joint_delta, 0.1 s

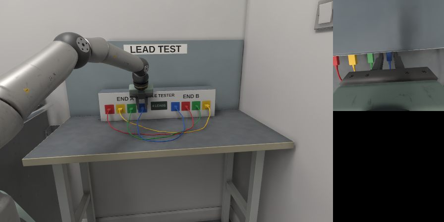R joints -28 59 -23 50 36 55 -40, 766 277 76, 30 28 -91, 68 -73 0, 29. Torso joints 426. Camera 14 -432 334, 77 57 -27, 59 -81 -2

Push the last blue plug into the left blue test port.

R500499501503501498498500
